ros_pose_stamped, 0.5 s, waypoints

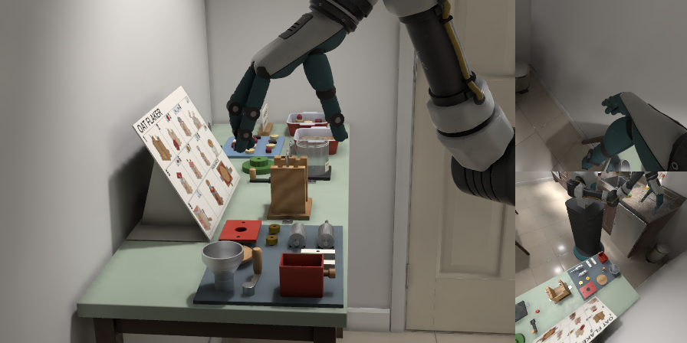R 608 -47 404, 0 0 -100, 100 0 0, 96, tips 15 -12 123, 20 106 124, 4 93 125, -13 98 123, -28 102 104. Base. Camera 785 665 609, -18 -93 -32, -98 20 -4
pose: {position: {x: 0.6080, y: -0.0473, z: 0.4043}, orientation: {x: -0.707, y: -0.707, z: 0.001, w: 0.002}}
gripper: {position: 0.0960}
thumb: {thumb_x: 0.0150, thumb_y: -0.0120, thumb_z: 0.1231}
index: {index_x: 0.0199, index_y: 0.1056, index_z: 0.1242}
middle: {middle_x: 0.0039, middle_y: 0.0926, middle_z: 0.1247}
ring: {ring_x: -0.0126, ring_y: 0.0983, ring_z: 0.1225}
little: {little_x: -0.0279, little_y: 0.1018, little_z: 0.1036}
base: {forward: 0.0000, left: 0.0000, turn_left: 0.000}

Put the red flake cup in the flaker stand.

pose: {position: {x: 0.6081, y: -0.0474, z: 0.4044}, orientation: {x: -0.707, y: -0.707, z: 0.001, w: 0.001}}
gripper: {position: 0.0719}
index: {index_x: 0.0154, index_y: 0.1056, index_z: 0.1241}
middle: {middle_x: 0.0060, middle_y: 0.0435, middle_z: 0.0765}
ring: {ring_x: -0.0097, ring_y: 0.0393, ring_z: 0.0703}
little: {little_x: -0.0211, little_y: 0.0379, little_z: 0.0629}
